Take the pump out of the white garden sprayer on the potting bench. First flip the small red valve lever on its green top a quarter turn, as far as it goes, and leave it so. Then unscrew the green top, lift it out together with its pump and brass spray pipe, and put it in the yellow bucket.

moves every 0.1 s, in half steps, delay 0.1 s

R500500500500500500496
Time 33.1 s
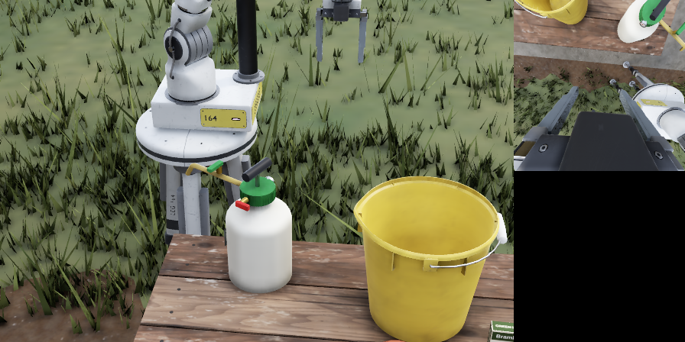C532 R541684654500600500401500514080e472614704

R489506488500504500500
R471514471500508500489
R452522453500512500500
R439528440500516500487
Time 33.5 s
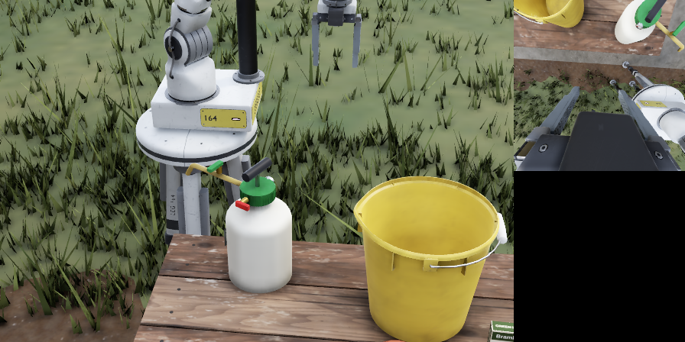C532 R537686649500600500402500518070e471614703

R433534431500520500500
R429538429500520500493
R431540430500520500500
R432538433500520500493
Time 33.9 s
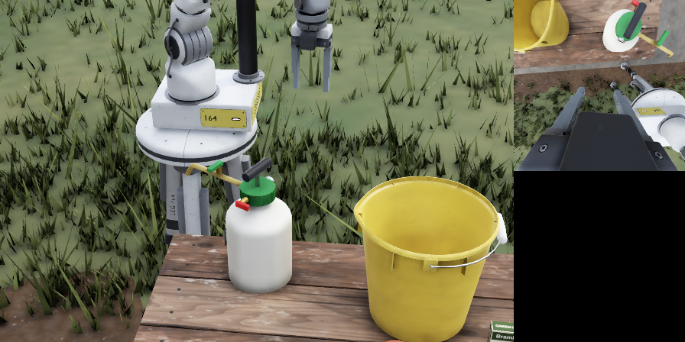C532 R522694634500600500405500532056e469614700

R432540433500520500500
R433544431499520502500
R436546433499520502500
R437550436498520499500
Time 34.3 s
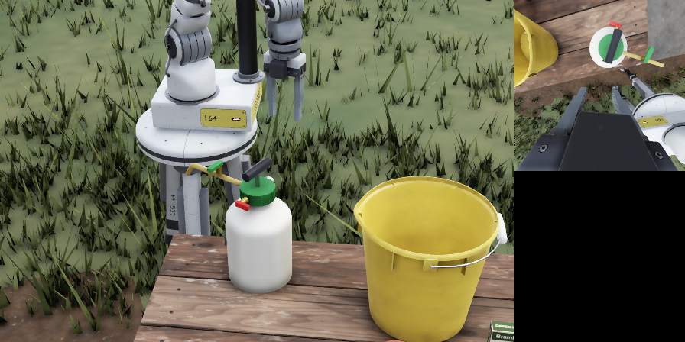C532 R507703620500600501411499546049e468616693

R442550442498518499500
R451550451499516502500
R464548464499512502500
R477544477500510500500
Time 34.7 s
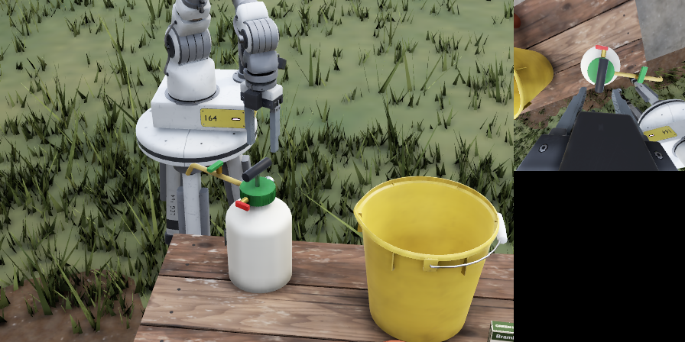C532 R495714608500600500418500558049e468620684

R488530489498508499500
hold
R500500500
hold
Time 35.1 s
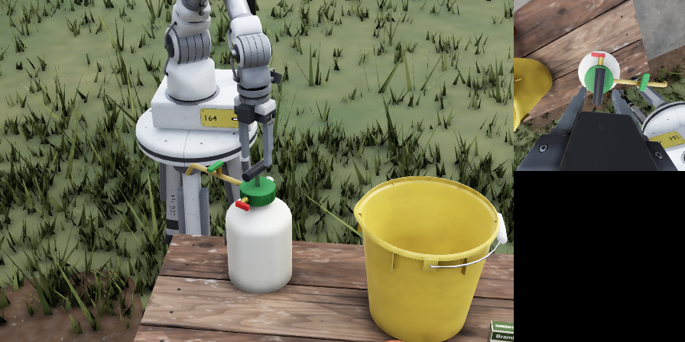C532 R493720606500600500421500561049e468622680

R500500500500500500496
R500508500
R500520500500500500494
R501532498
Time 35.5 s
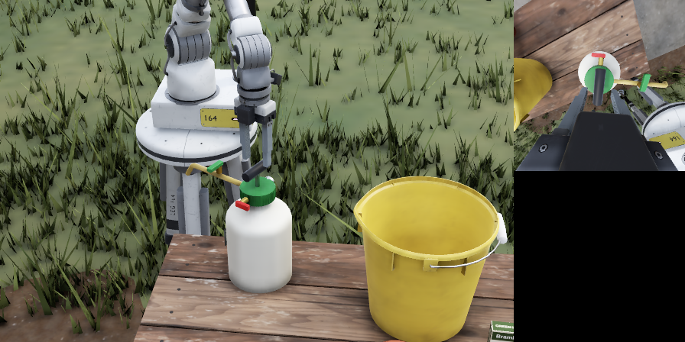C532 R493722606500600500421500561039e469622680

R499538497500500500497
R499538497
R500532500
R500526500
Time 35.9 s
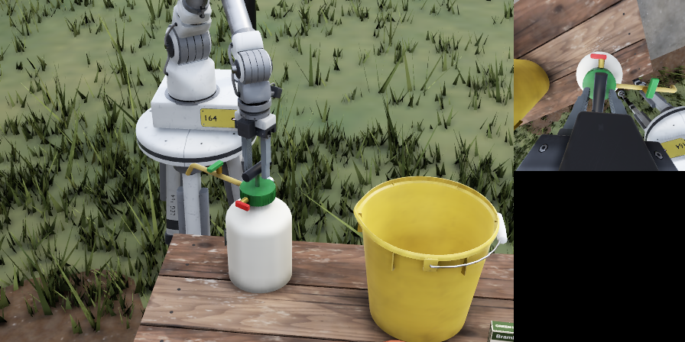C532 R493729605500600500421500561036e470624677

R500518500
R500512500
R500504500500500500497
hold
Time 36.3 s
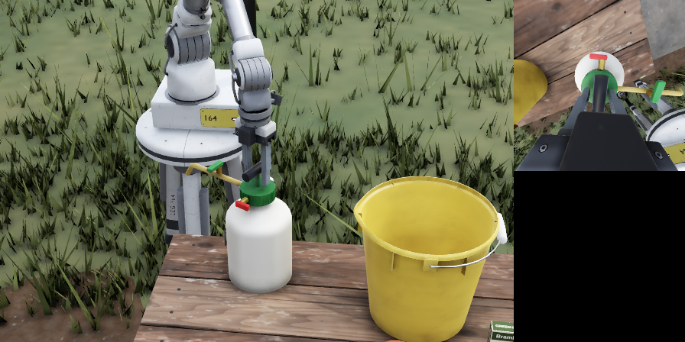C532 R493732605500600500421500561036e470625676

R500500500500500500467
hold
hold
hold
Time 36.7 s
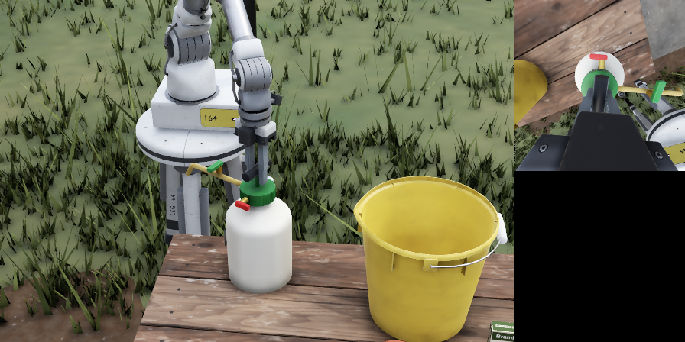C532 R493732605500600500421500561021e470625676

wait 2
R499500502500490500500
R496500502500476500500
R493500503500460500500
R493500503500450500500
R492500504500442500500
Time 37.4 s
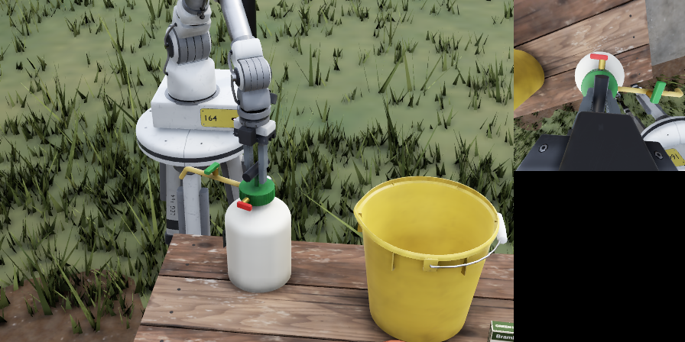C532 R492732606500600500412500548021e469625676

R492500504499438502500
R492500504499436502500
R492500504499436502500
R489500505499438502500
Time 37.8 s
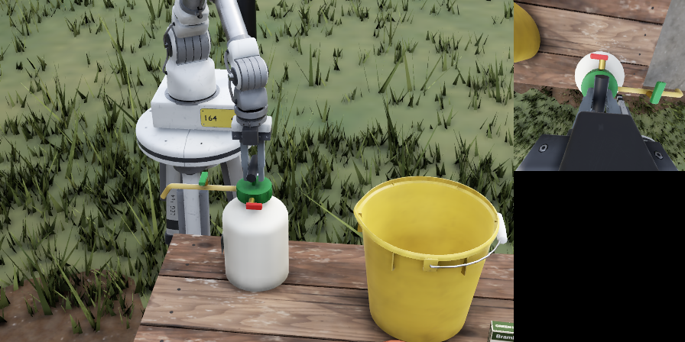C532 R491732607500600500400500504021e465624675

R491500503499440502500
R492500504499446502500
R495500504499456502500
R496500502499466502500
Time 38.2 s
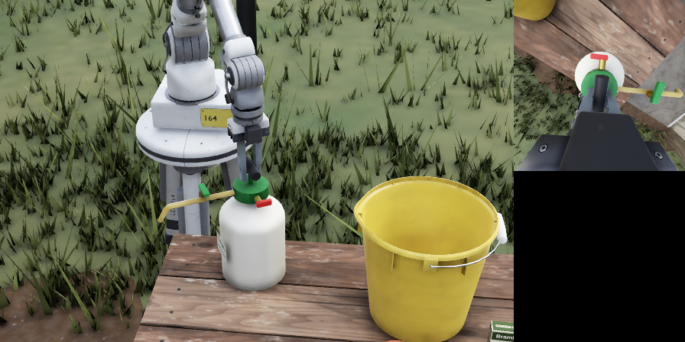C532 R489732608500600500408500461021e462623675

R497500501499474502500
R497500501499484502500
R497500501
hold
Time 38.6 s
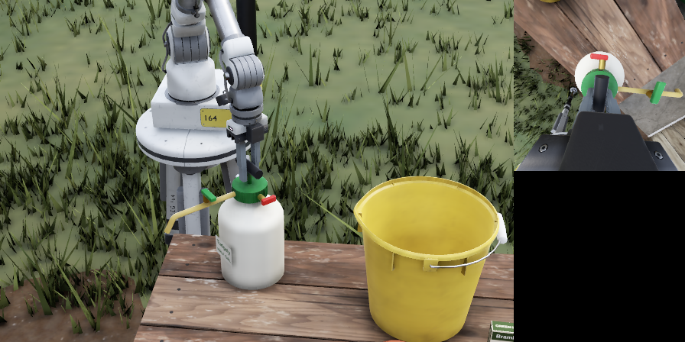C532 R488732608500600500417500444021e460623675

hold
R498500499500498500511
hold
R500500500
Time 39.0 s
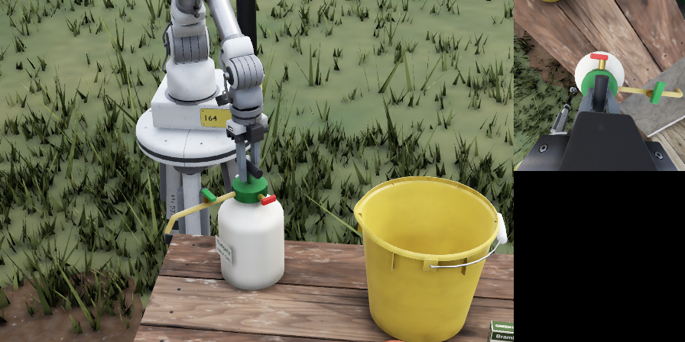C532 R488732608500600500417500444028e460623675

hold
R502488501499500502508
R500468500
R502446501498500503500
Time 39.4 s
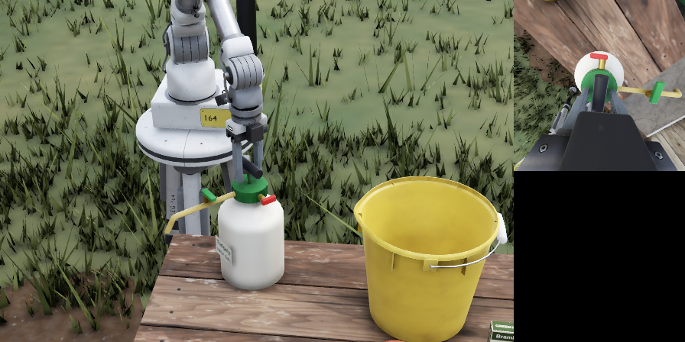C532 R488730608500600500418500443040e460622677

R504432501493500510500
R514430504486500522500
R529436510479500532500
R544450513475502538497
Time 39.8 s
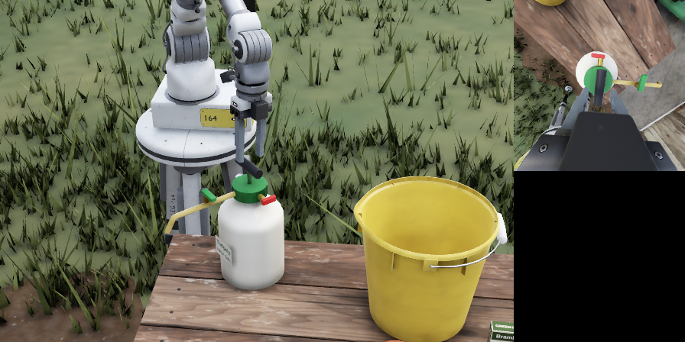C532 R490716609488599492418486444040e464618685

R555462515473502540500
R561478517473500540500
R567494515473500540500
R565514514473500540500
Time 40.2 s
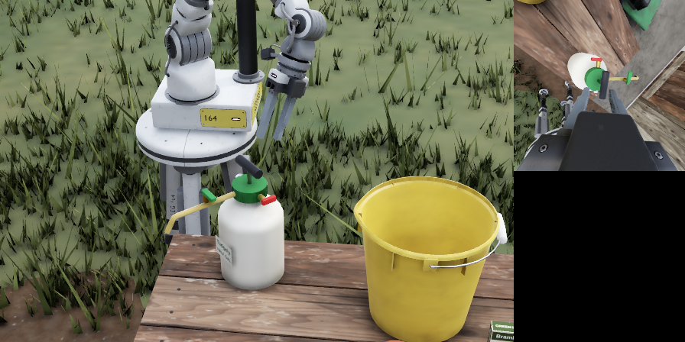C532 R501709612463590476426456450037e474619688

R560530511473500540500
R552544505473500540497
R543556500473502540500
R527564492473502540500
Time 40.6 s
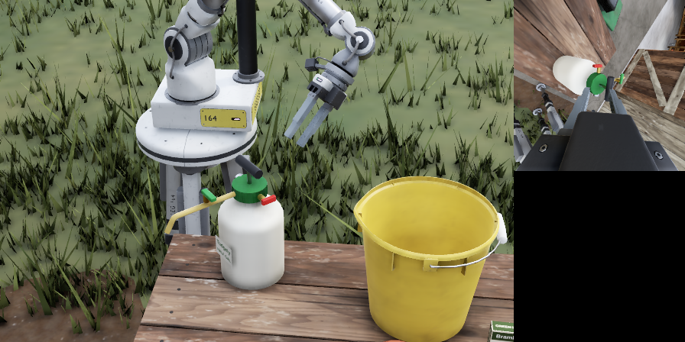C532 R515716614436565458447424464034e500635685

R513568484473500540500
R498568477473498540500
R482564469475500538500
R469554463474500536500
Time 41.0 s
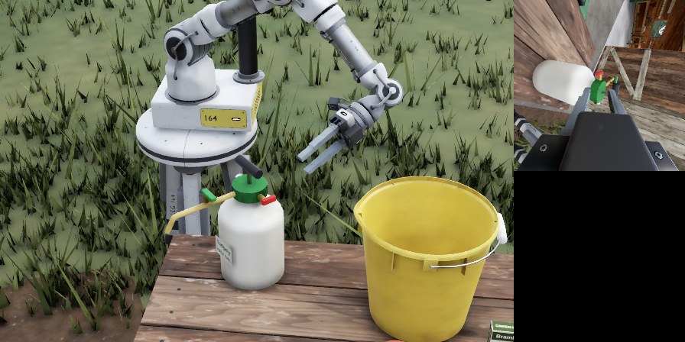C532 R518729611422537449469407479034e514651682

R462542463478500533500
R462524467481498528500
R463512473486498522500
R476504482491500513500
